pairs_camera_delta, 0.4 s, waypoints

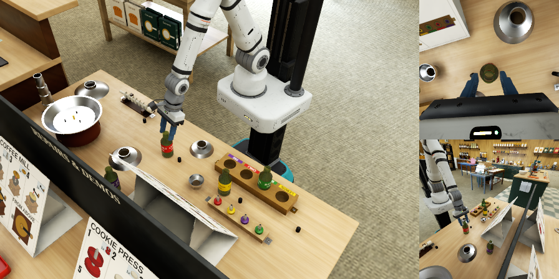R -169 -23 1368, -23 79 56, -65 -56 52, 46. Camera 1086, 2 -70 -72

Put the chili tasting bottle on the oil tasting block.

position x=+0 y=+0 z=+0 rotation rx=-0.1 ry=+0.0 rz=+0.0 grip=-40
